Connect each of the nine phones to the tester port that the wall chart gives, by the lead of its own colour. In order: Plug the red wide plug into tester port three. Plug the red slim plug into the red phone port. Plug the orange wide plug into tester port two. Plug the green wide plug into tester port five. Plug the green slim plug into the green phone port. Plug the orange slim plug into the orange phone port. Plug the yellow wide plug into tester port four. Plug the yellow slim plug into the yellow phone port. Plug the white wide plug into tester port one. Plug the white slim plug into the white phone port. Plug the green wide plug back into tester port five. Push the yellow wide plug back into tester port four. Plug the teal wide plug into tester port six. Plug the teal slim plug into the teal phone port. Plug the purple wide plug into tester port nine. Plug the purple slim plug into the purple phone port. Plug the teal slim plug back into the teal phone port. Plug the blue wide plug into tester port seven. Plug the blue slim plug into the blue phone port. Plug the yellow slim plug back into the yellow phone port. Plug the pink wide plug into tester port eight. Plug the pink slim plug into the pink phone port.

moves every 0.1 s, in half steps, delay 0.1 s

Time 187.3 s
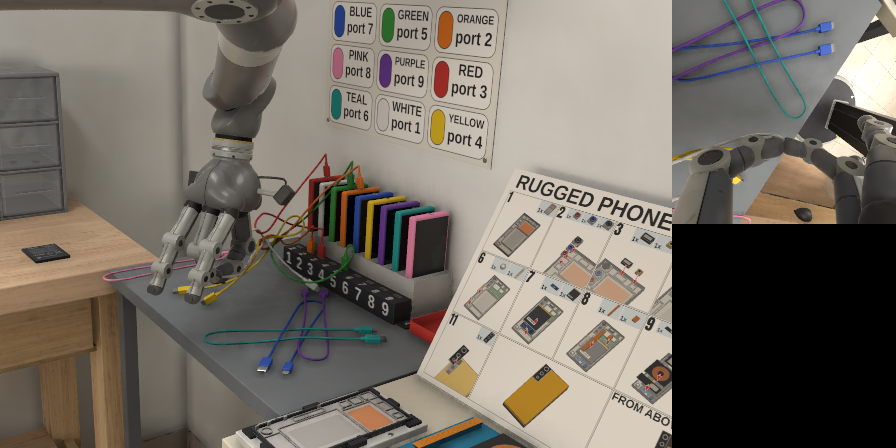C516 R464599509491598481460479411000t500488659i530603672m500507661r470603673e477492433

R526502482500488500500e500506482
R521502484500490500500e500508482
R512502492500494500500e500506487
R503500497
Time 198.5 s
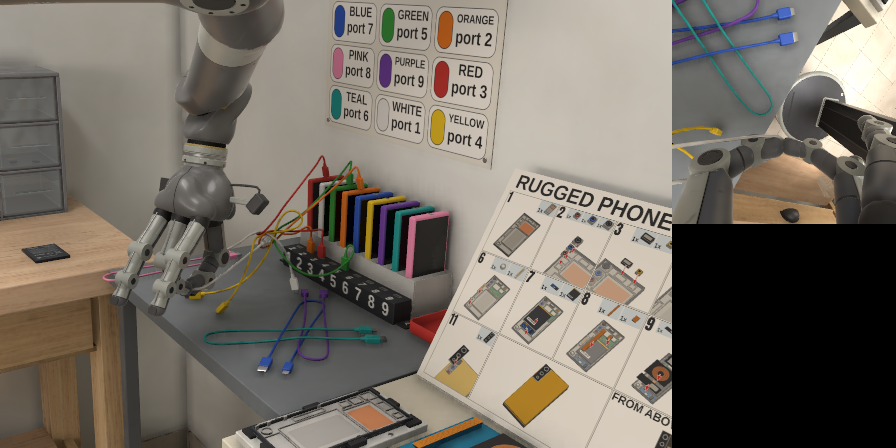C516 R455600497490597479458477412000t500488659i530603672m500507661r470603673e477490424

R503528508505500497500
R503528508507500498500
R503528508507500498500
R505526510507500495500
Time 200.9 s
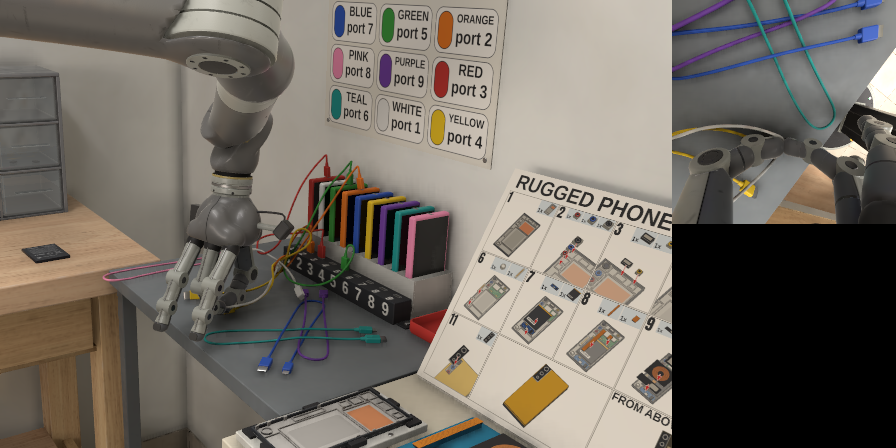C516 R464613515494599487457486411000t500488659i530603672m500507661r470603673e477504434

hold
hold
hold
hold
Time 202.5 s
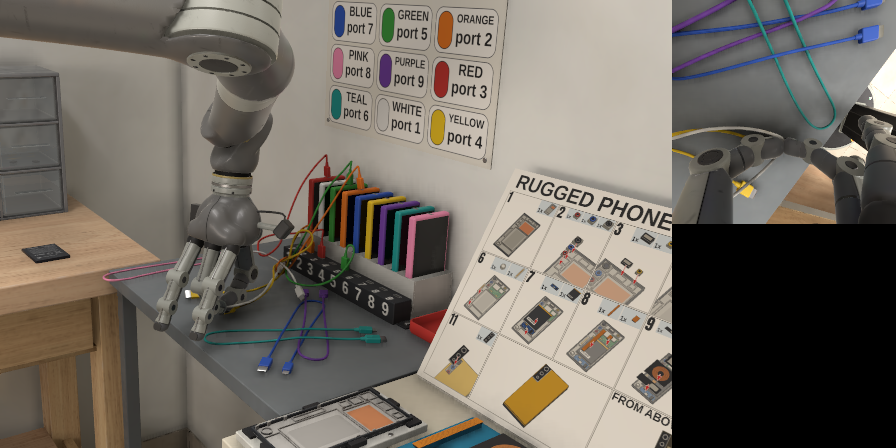C516 R464613514494599487457486411000t500488659i530604672m500507661r470603672e477504434

Rt500491499i500519486m500510499r500519487
Rt500491499m500510499r500515489
Rt500495500i500508493m500506500
hold
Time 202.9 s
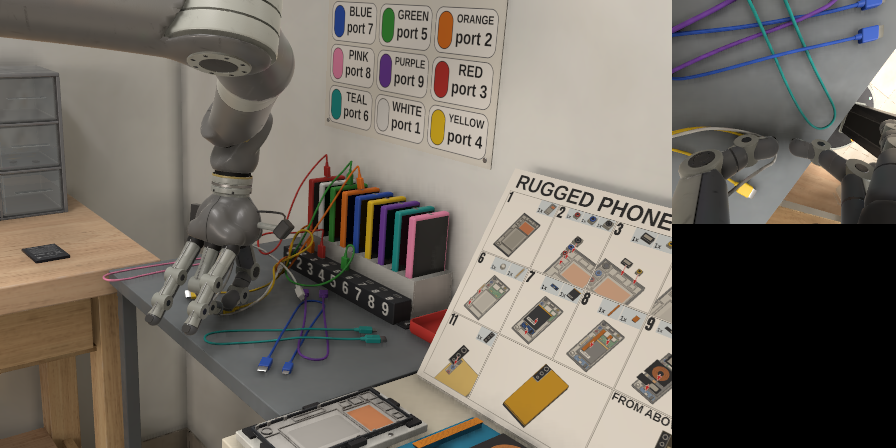C516 R464613514494599487457486411014t500480657i530622659m500518660r470623659e477504434

hold
hold
hold
hold
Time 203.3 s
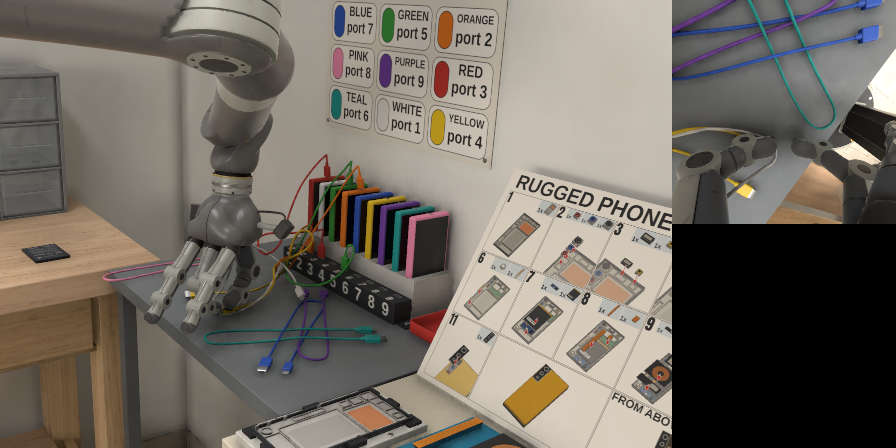C516 R464613514494599487457486411016t500479658i530624657m500519660r470624657e477504434

hold
R500496500
R500482500
R500468500
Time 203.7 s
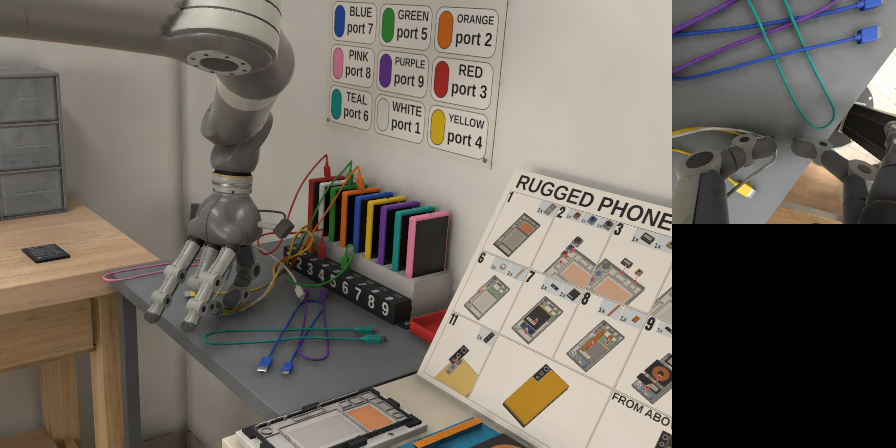C516 R464612514494599487457486411016t500479658i530624657m500519660r470624657e477504434

R500464503e501480493
R502466504500504500500
R503466508501510498500
R507460516503516500500
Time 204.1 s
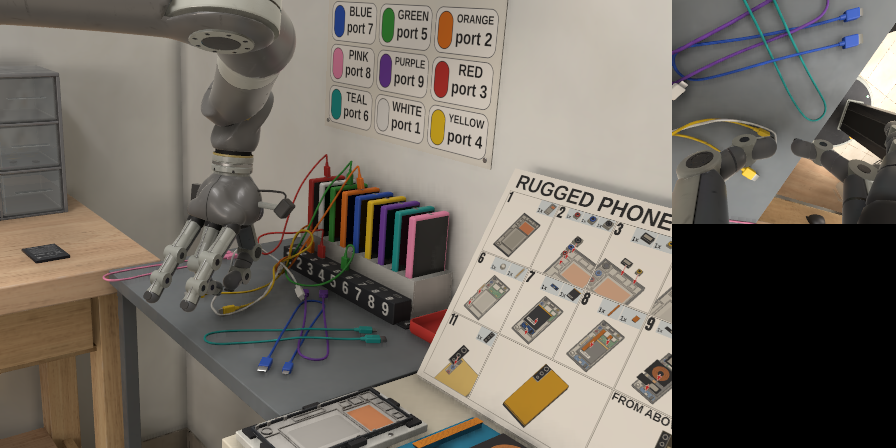C516 R464605515494599488455486412016t500479658i530624656m500519660r470624657e477499433

R512452523504524498500e499466504
R514450530503530497500e498466511
R514452536504532498500e497466519
R516458540505534497500e497468516
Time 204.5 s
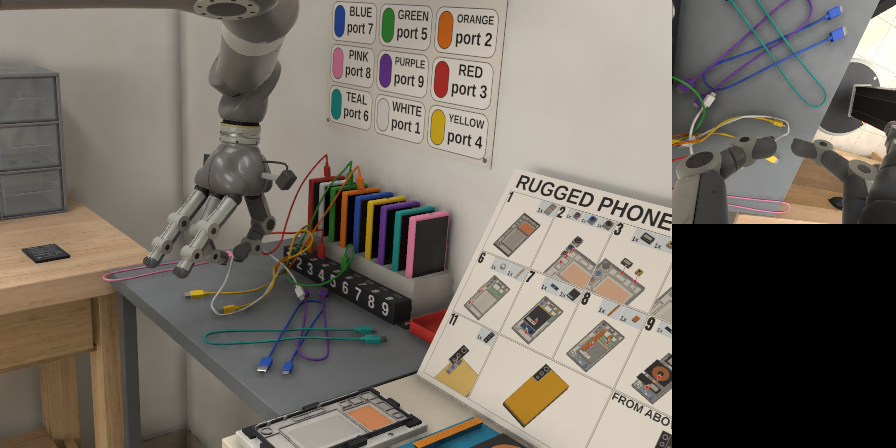C516 R467594521494599492438490422016t500479658i530624656m500519660r470624657e477491434

R514472536505536497500e497480519
R511484533505536497500e498486511
R511492536507536498500
R511494536507536498500
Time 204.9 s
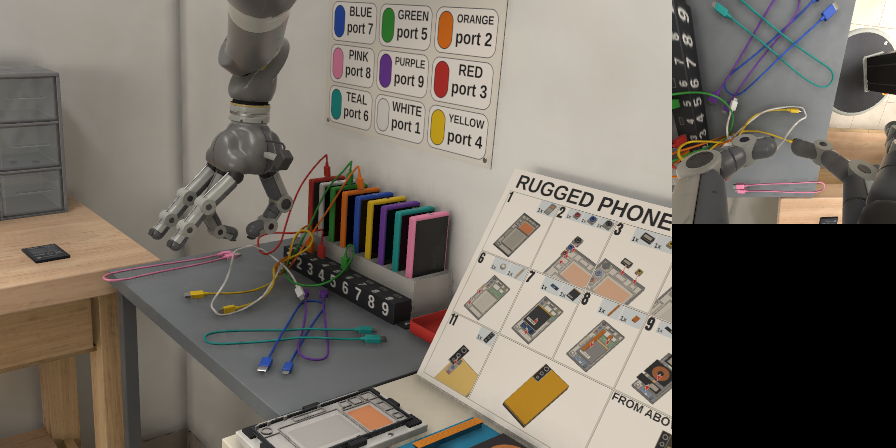C516 R470588529495600497419494442016t500479658i530624656m500519660r470624657e476486438

R511494536507536498500
R510496538507536498500e497494521
R511496539505536497500e497498521
R511496539505536497500
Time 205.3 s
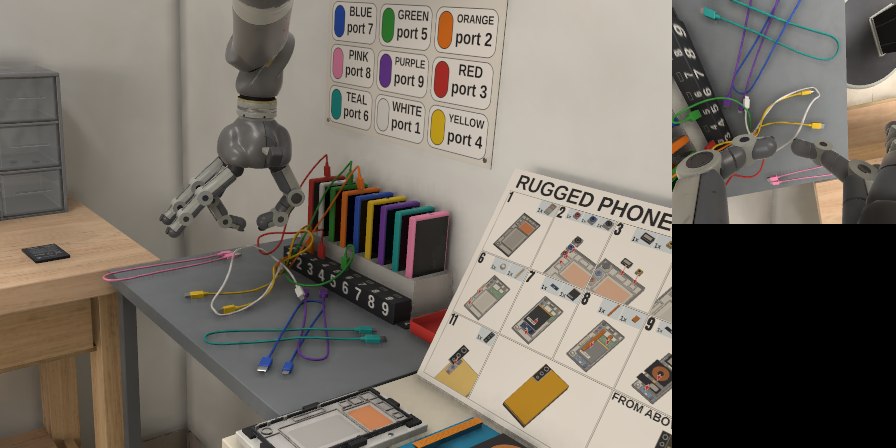C516 R472587538496600503406497467016t500479658i530624656m500519660r470624657e476483443

R511496536507534498500
R510496532507532498500
R509496526504526498500
R504498517503516500500
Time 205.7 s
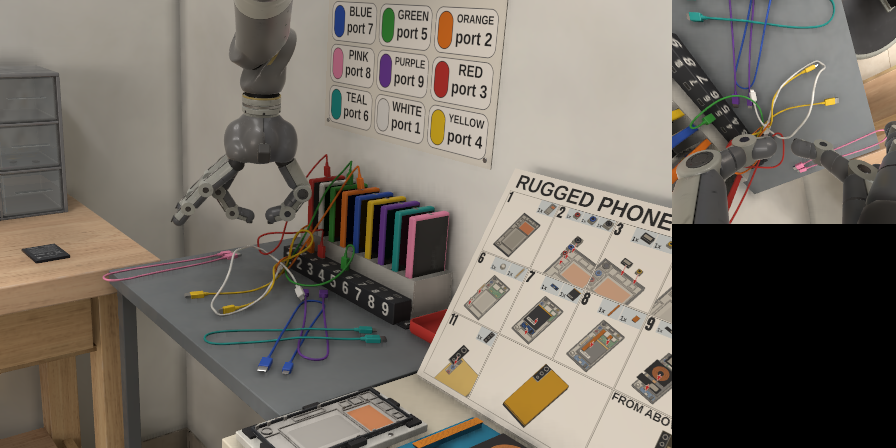C516 R475587546499600508400500493016t500479658i530624656m500519660r470624657e475481448

R502500507
R502498501
hold
hold
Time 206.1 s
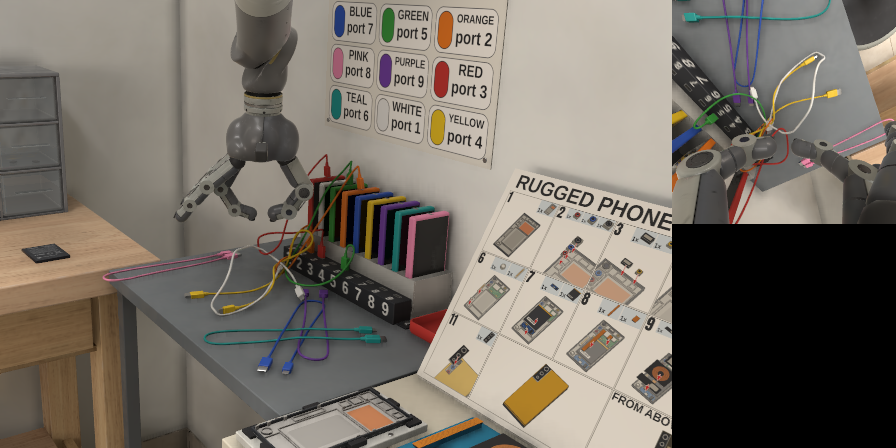C516 R475586547499600509400500498016t500479658i530624656m500519660r470624657e474481450

R507512498507506501500t500501500m500499500e506518484
R514526496514510502500t500503499i500499502m500497499r500498502e511534462
R521536494520512504500t500504500i500500501m500497500r500501500
R522540495523514507500t500501500i500499501m500499500r500499500
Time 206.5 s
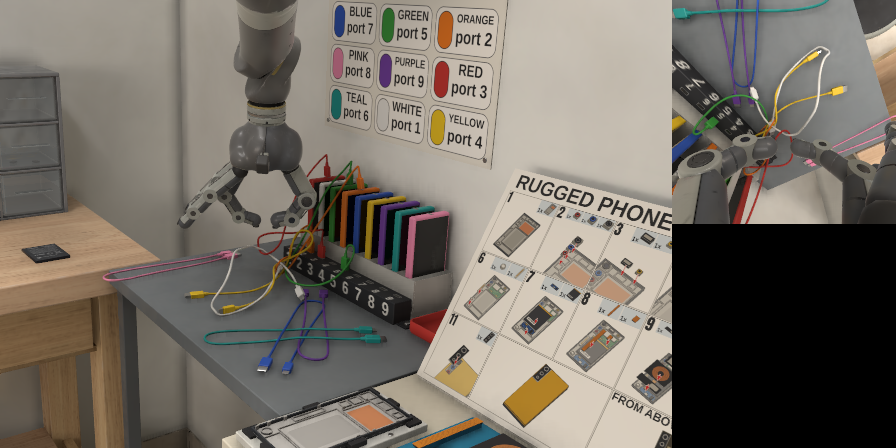C516 R477590547499599516400499503013t500481657i530625657m500517659r470624658e475484446

R522540495523514507500t500502500i500495504m500497499r500497503
R521536494523512507500t500499500i500499500m500499500r500501499
R515530495517510504500t500501499i500501499m500496499r500501499
R510526498510506501500t500501500i500507494m500500501r500503497
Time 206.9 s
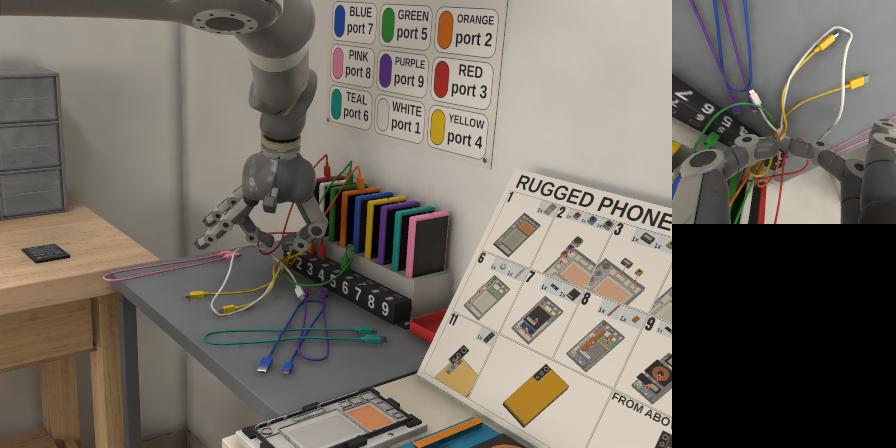C516 R482599547496595532401492512010t500482657i530618663m500515659r470622659e477494435

R503524500506502500500t500502499i500504496m500497499r500499501
R500522500t500501501i500505496m500501501r500502498e500522494
R501512498t500500501i500505496e500516497
Ri500505496
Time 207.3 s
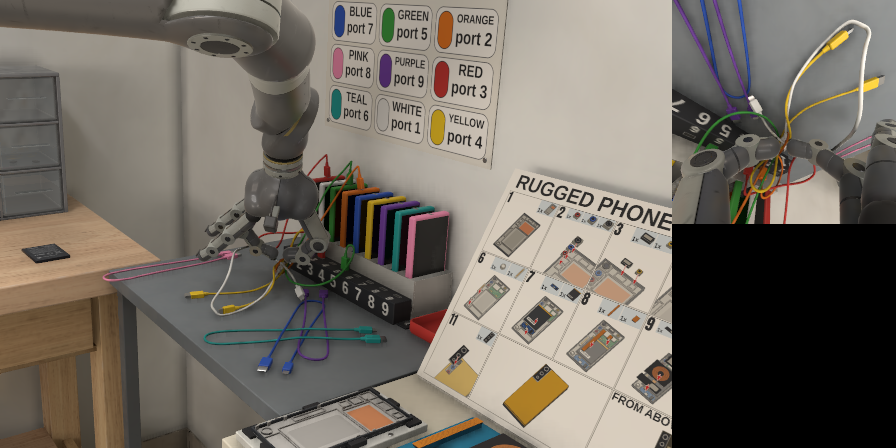C516 R483603547497594535401491513007t500483657i530620661m500514659r470623658e477500432

Ri500504497r500504497
hold
Rt500501500r500503497
R500502503494500500500t500502499i500498502m500497499r500498502
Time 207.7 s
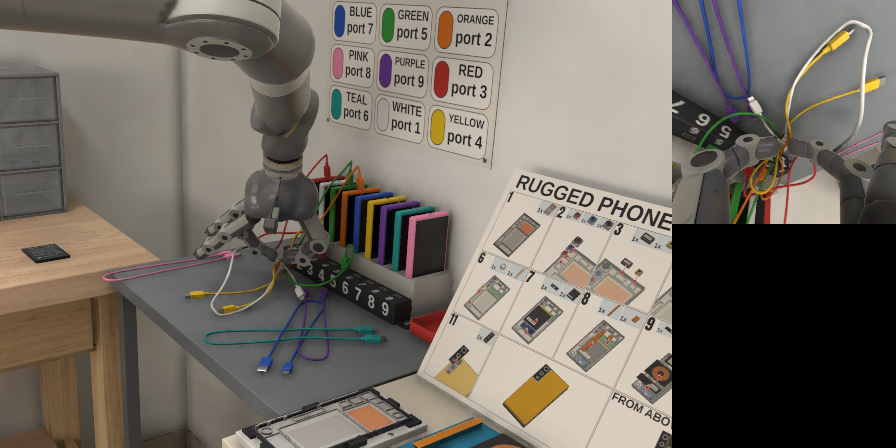C516 R483603546497594535401492513008t500483658i530624657m500514660r470624657e477500432

R499502504489500501500t500501500i500501500m500500501r500500501
R499500504487498502500t500502499i500498502m500497499r500498502
R499500502490498502500t500499500i500501499m500500501r500501499
Rt500501500i500501499r500501499
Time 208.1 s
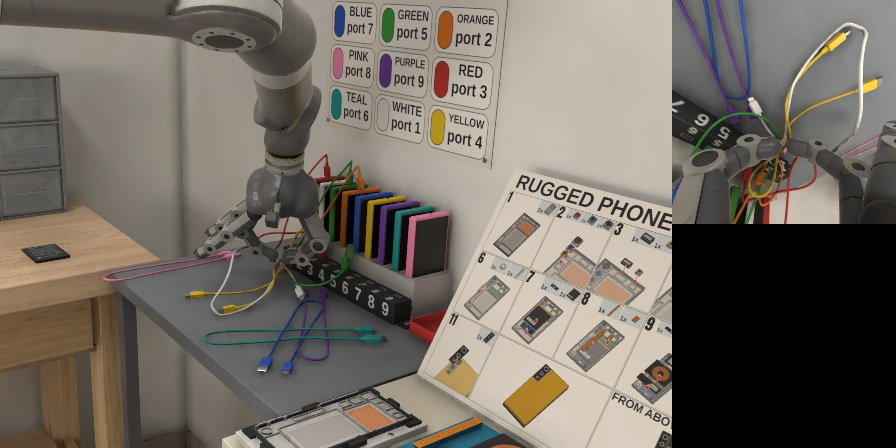C516 R483604547495596528401491513005t500484657i530623658m500513660r470623658e477499436

hold
Ri500502498
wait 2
R500508500
R500514500
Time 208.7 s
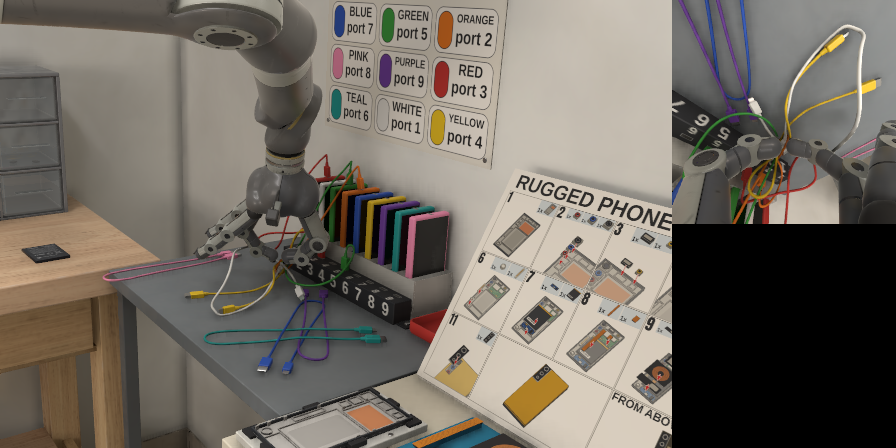C516 R483604547495596527401491513005t500485658i530623659m500513661r470623658e477498438

R500516500
R500516500
R496512502
R493508502
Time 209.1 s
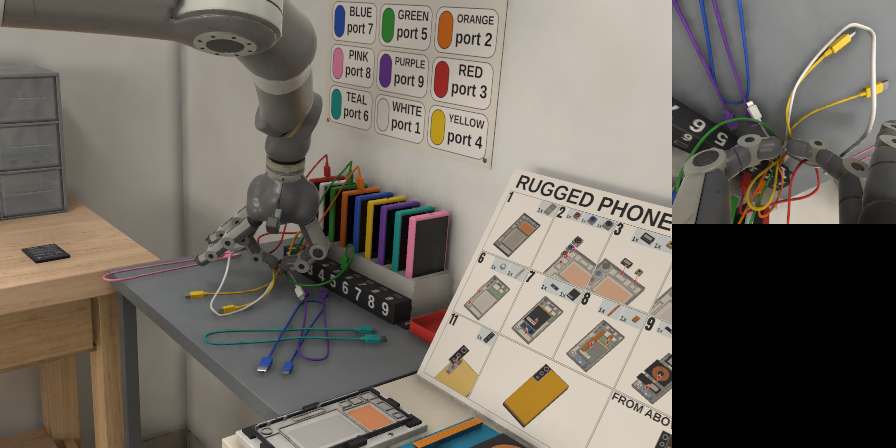C516 R483607547495596527401491513005t500485657i530623659m500513661r470623658e477500439

R492506501
R493506499
R497508500e500512500
R500510500
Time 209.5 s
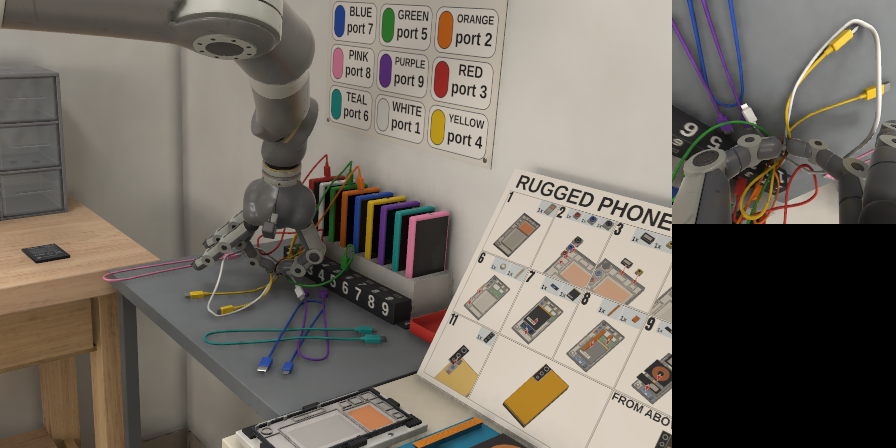C516 R481609547495596527401491513005t500485657i530623659m500513661r470623658e477501439

R500506500
hold
hold
R500506500
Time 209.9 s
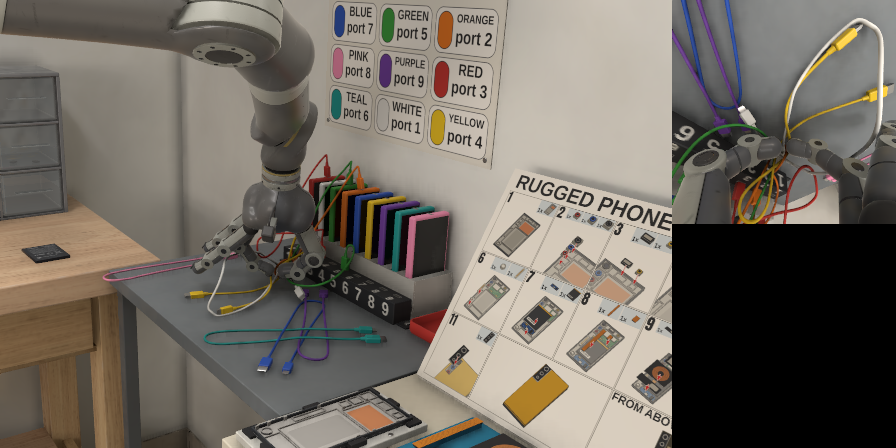C516 R481610547495596527401491513005t500485657i530623659m500513661r470623658e477502439

R500510500
R500512500
R500510500
R498506499m500500499
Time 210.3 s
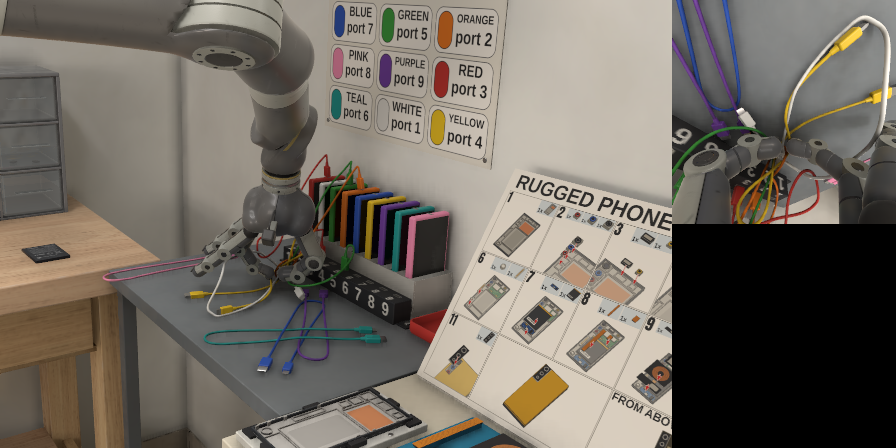C516 R481612547495596527401491513005t500485657i530623659m500513661r470623658e477503439

hold
hold
hold
hold
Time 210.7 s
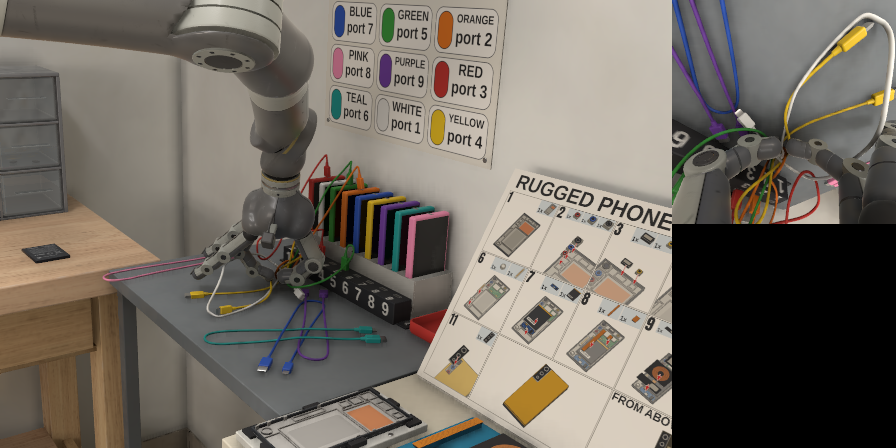C516 R481613547495596527401491513004t500485658i530623659m500513659r470623658e477504440

hold
Rm500501501
hold
hold
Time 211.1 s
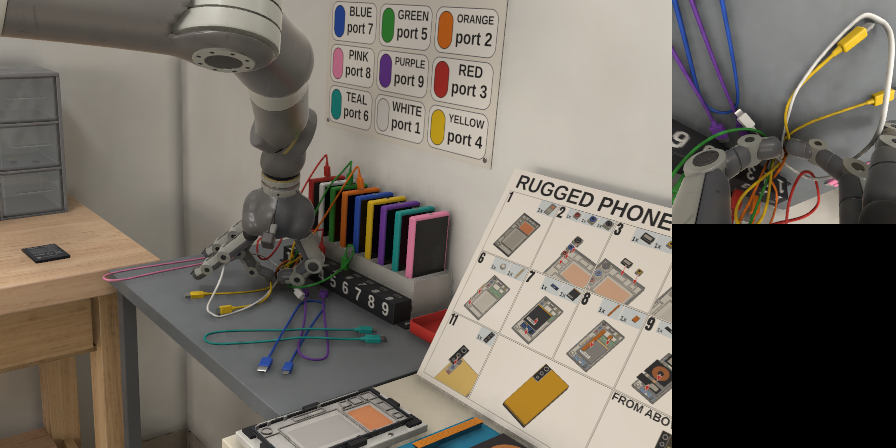C516 R481613547495596527401491513004t500485658i530623659m500513660r470623658e477504440

hold
hold
hold
hold
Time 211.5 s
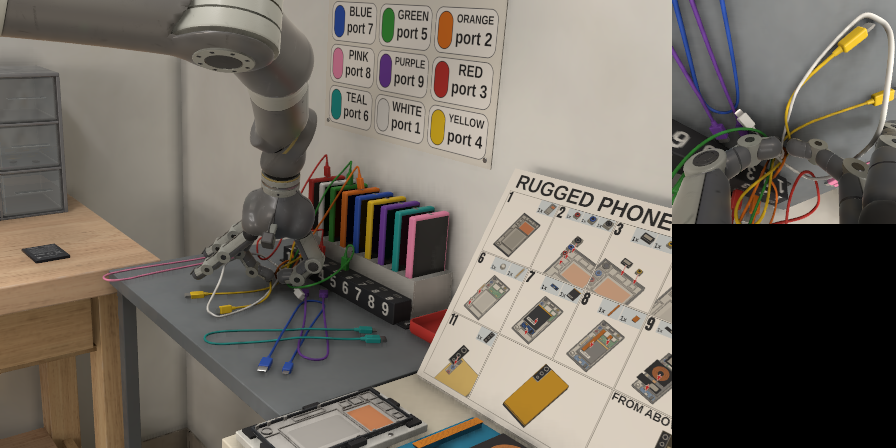C516 R481613547495596527401491513005t500485658i530623659m500513660r470623658e477504440

hold
R502506501
R503512500
R501510498
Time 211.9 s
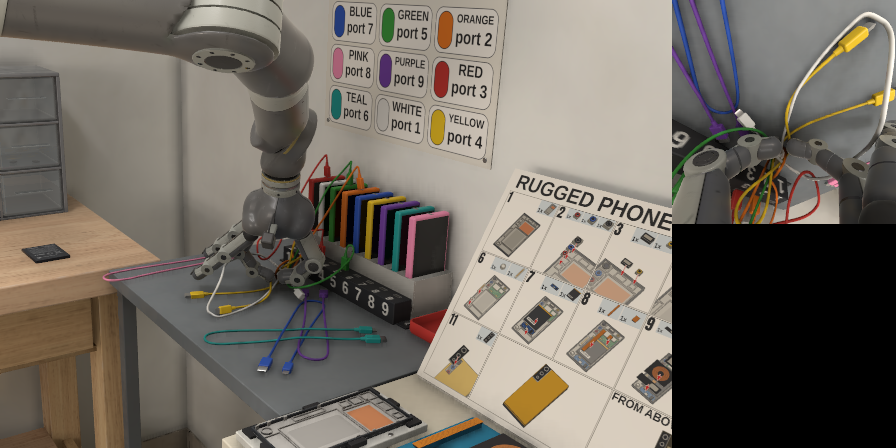C516 R481613547495596527401491513005t500485658i530623659m500513660r470623658e477504440

hold
hold
hold
hold
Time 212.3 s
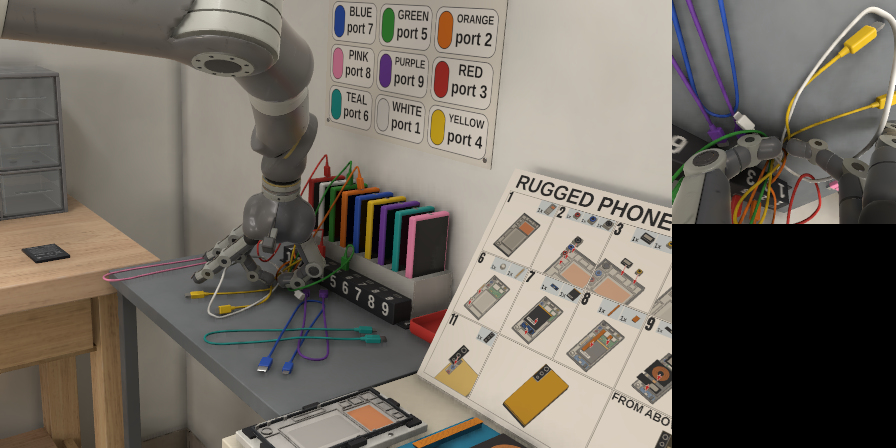C516 R481614547495596527401491513005t500485658i530623659m500513660r470623658e477505440

Rt500504500i500502498m500496500
Rm500495500
Rt500504500m500495500
Rt500504500m500495500
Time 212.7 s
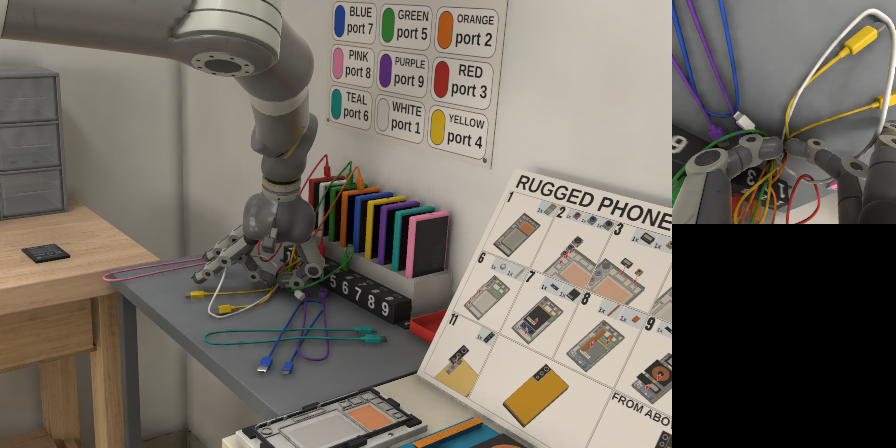C516 R481614547495596527401491513000t500487658i530622659m500510660r470623658e477505440

Rt500504500m500495500
Rt500504500m500494499
Rt500505500m500495499
hold
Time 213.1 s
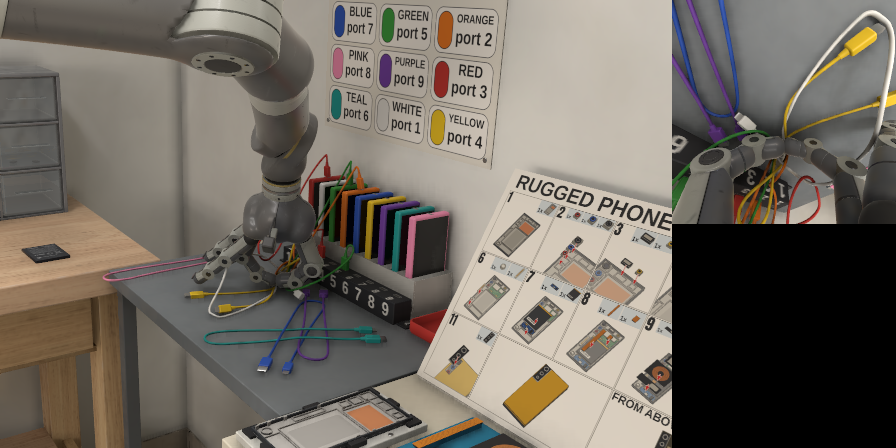C516 R481614547495596527401491513000t500489659i530622659m500508662r470623658e477505440

Rt500502498m500496497
Rt500504496i500501499m500491494r500499500
Rt500506495i500497503m500487492r500495504
Rt500508495i500493506m500486492r500492506
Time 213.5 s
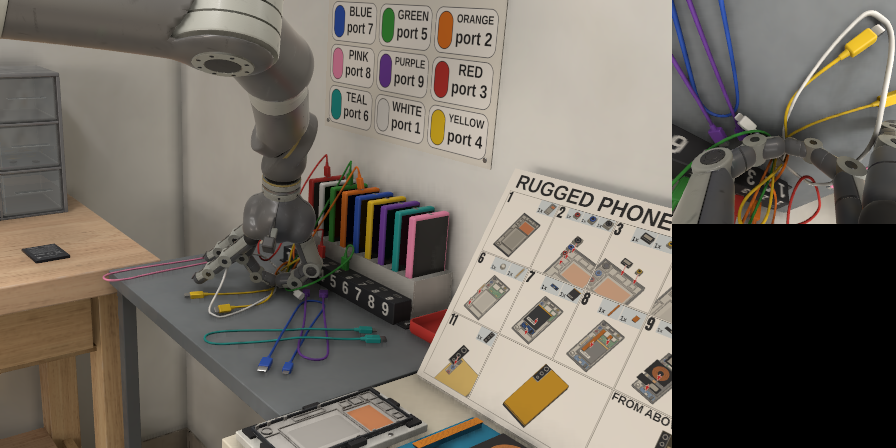C516 R481614547495596527401491513000t500490659i530622660m500508662r470622659e477505440

Ri500491507r500493505
Ri500491506r500495503
Ri500493505r500499501
Ri500494504r500501499
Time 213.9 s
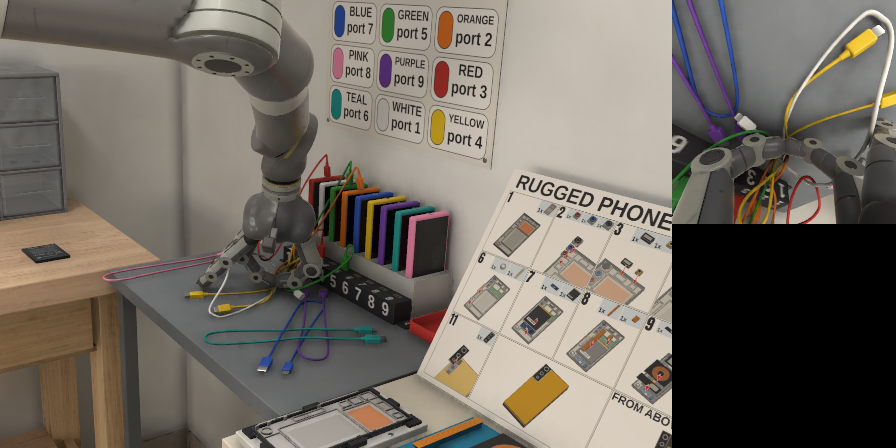C516 R481614547495596527401491513000t500490659i530612667m500507662r470607671e477505440

Ri500492505
Ri500495503
Ri500496502
Rt500507496i500496502m500488493
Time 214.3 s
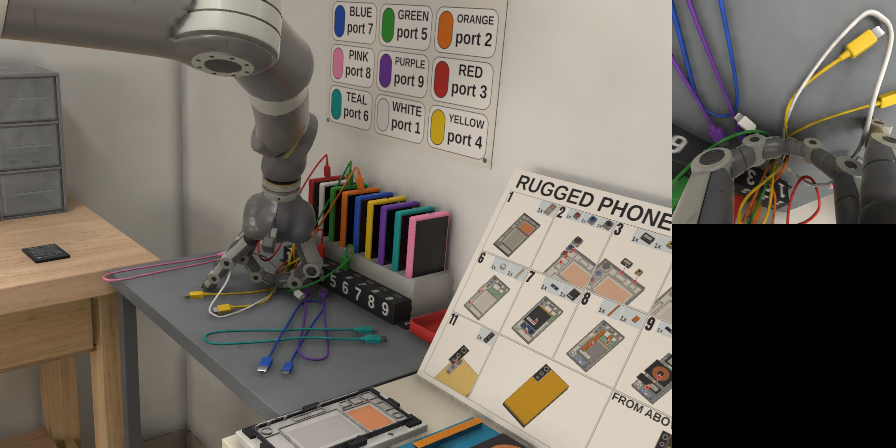C516 R481614547495596527401491513000t500490659i530605672m500507662r470603673e477505440

Rt500505497i500496502m500491495r500505497
Rr500506496
Ri500496502
Rt500506496m500490494
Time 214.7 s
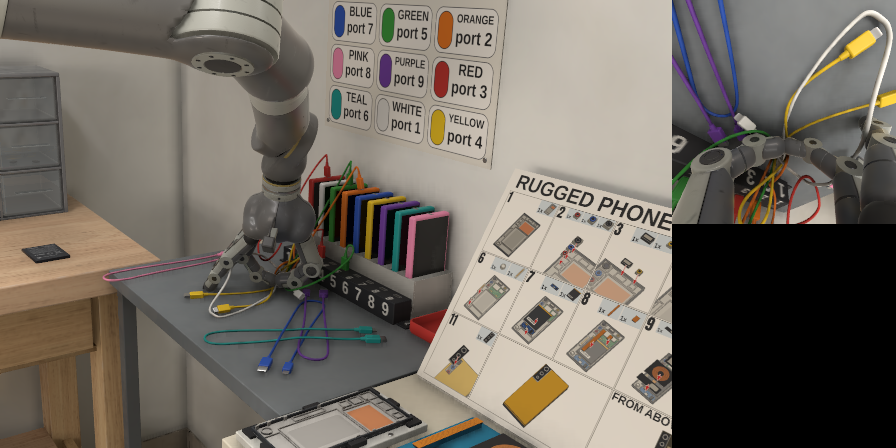C516 R481614547495596527401491513000t500490659i530603672m500507662r470605672e477505440

R500502500498500499500i500496502m500489493r500503498
Rt500507496i500495502m500488493
Rt500508495m500487492
R503498503i500494503
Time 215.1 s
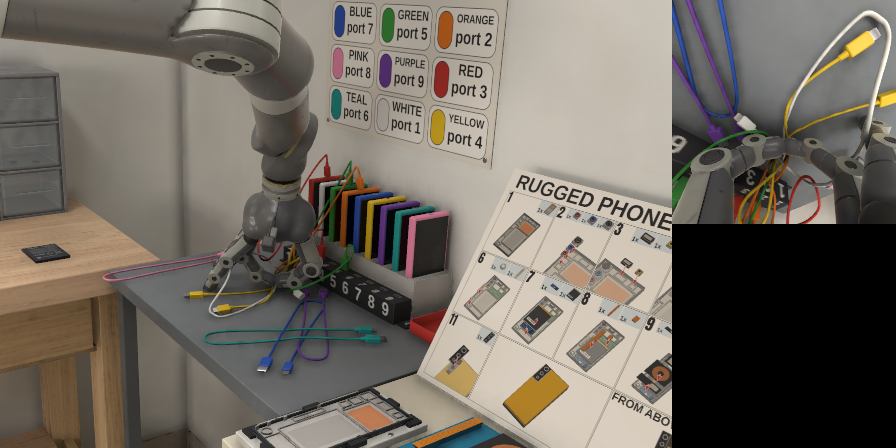C516 R481614547495596527401491513000t500490659i530602673m500507662r470605672e477504440

R509492505i500493503
R512488508
R511486509i500496502
R508488509t500506496m500490494
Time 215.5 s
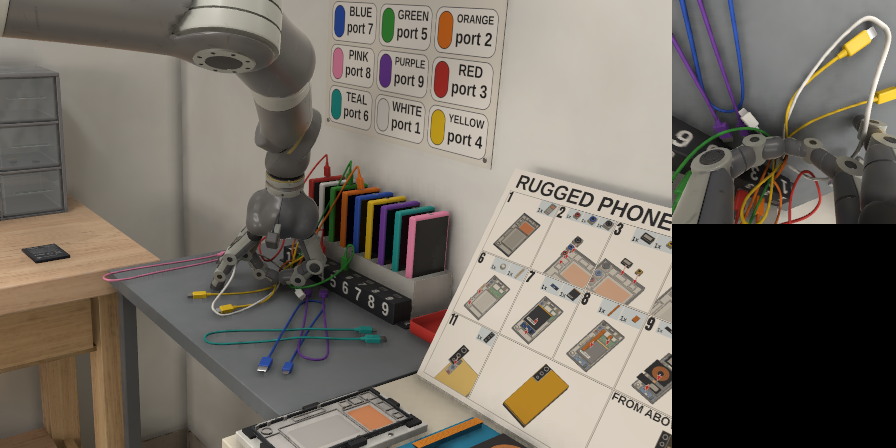C516 R483613548495596527401491513000t500490659i530596675m500507662r470605672e477504441

Rt500504497i500500501m500492495
R502498501i500503498r500505497
Ri500505497r500506496
Ri500505497m500492496
